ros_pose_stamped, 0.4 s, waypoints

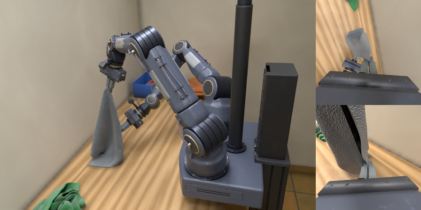R 535 -134 113, 65 54 -54, 69 -72 11, 3. L 540 -92 349, 34 0 -94, 90 -30 33, 3. Base. Camera -46 979 809, 29 -86 -41, -96 -29 -5
right_pose: {position: {x: 0.5355, y: -0.1338, z: 0.1132}, orientation: {x: -0.804, y: -0.350, z: -0.462, w: 0.134}}
right_gripper: {position: 0.0029}
left_pose: {position: {x: 0.5400, y: -0.0922, z: 0.3494}, orientation: {x: 0.795, y: 0.581, z: 0.141, w: 0.101}}
left_gripper: {position: 0.0029}
base: {forward: 0.0000, left: 0.0000, turn_left: 0.000}

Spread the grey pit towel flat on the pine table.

right_pose: {position: {x: 0.5337, y: -0.1422, z: 0.1208}, orientation: {x: -0.807, y: -0.362, z: -0.447, w: 0.137}}
right_gripper: {position: 0.0001}
left_pose: {position: {x: 0.5397, y: -0.0849, z: 0.3552}, orientation: {x: 0.835, y: 0.524, z: 0.142, w: 0.090}}
left_gripper: {position: 0.0003}
base: {forward: 0.0000, left: 0.0007, turn_left: 0.000}
